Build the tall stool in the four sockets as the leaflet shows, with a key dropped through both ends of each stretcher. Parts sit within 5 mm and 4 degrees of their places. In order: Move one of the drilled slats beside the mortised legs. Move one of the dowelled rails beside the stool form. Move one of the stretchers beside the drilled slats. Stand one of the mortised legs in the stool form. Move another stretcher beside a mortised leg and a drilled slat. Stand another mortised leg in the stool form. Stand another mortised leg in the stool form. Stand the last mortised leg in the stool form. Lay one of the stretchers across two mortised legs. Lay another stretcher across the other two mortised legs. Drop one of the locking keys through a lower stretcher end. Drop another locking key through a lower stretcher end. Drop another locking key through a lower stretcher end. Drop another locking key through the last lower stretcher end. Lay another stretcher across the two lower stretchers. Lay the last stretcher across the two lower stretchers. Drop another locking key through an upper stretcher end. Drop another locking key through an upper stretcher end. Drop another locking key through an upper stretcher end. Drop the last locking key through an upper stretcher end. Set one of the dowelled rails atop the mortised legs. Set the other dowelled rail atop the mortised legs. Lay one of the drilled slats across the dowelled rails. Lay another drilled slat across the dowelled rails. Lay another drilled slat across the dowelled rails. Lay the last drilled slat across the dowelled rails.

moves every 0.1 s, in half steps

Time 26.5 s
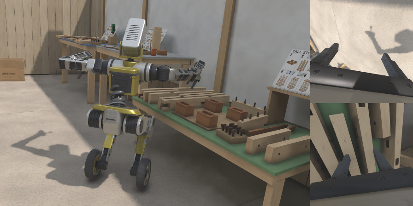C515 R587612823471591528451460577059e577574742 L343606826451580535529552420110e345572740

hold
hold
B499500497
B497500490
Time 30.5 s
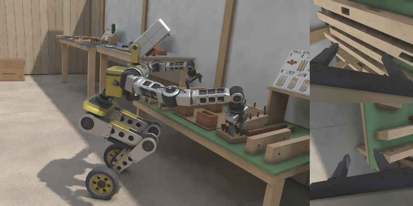C515 R614612551526591531573460555059e534574557 L600606794532580551422553466110e509572788

B526498426
B525498431
B523498436
L498498500500500500500 B520499443
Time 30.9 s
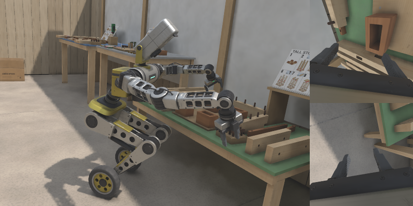C515 R600612525531591526582460541059e521574544 L631606766541580544417553481110e545572774

R500500502 B517499451
R502500501 L499500502 B514500460
B511500469
R502498501 B508500480
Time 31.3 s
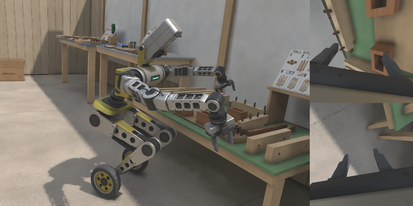C515 R588612508534591522587460529059e512574538 L650605743546580539415553492110e565572763

B504500490
R502500501 L499500502
R500500502
hold
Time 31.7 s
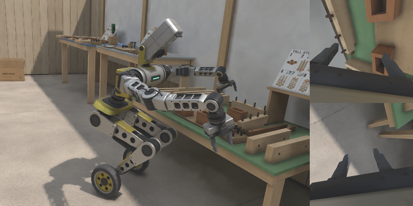C515 R587611507534591522587460529059e511574537 L651605742547580538415553493110e567572762

hold
hold
R500500500 L509502504506506500500
L520506507513512503500
L529510509519516503500
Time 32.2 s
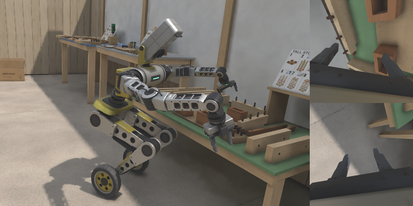C515 R587612507534591522587460529059e511574537 L653606743548578540415552499110e568573761

L536510512526520504500
L540512513528524503500
L541512515528524503500
L541512515526524504500
